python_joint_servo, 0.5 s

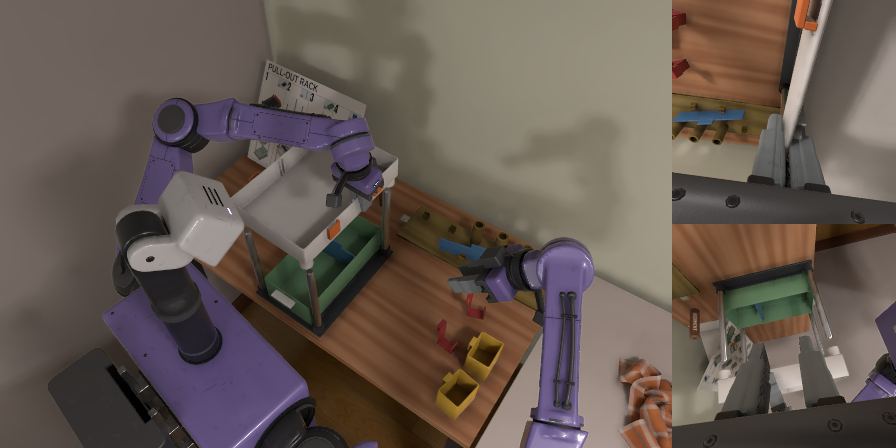R joints 94 60 109 94 -9 -112 -18, 478 -188 358, -16 69 -71, -98 -17 6, 30. L joints 128 30 74 96 79 107 -145, 499 88 333, 18 4 -98, -12 99 2, 7. Torso joints 703. Base. Camera -29 -449 1186, 41 49 -77, 72 -69 -5
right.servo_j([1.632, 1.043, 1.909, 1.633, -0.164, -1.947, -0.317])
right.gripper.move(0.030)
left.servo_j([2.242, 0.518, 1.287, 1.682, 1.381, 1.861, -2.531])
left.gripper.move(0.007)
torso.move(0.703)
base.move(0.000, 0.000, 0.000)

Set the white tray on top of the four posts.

right.servo_j([1.632, 1.045, 1.909, 1.635, -0.163, -1.947, -0.317])
left.servo_j([2.220, 0.509, 1.275, 1.689, 1.370, 1.847, -2.486])
left.gripper.move(0.000)
